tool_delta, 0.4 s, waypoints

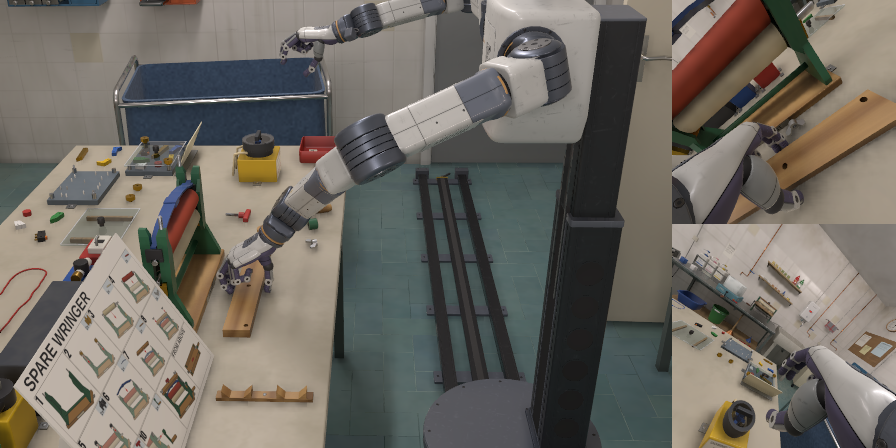R -116 549 2024, -49 87 7, -86 -50 12, 52, tips 15 13 124, 24 80 125, 7 80 125, -10 40 66, -22 39 59. L -202 866 1423, -1 100 0, 100 1 -5, 64, tips 15 -7 124, 24 -86 125, 6 -87 126, -10 -40 66, -21 -39 59. Base. Camera 882, -1 45 89, 100 2 0

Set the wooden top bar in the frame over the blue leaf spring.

R500500500t500500500i500501500m500500500r500500500l500500500 L500500500500500500471t501480498i500511500m500512499r500500498l500500500 B500500500
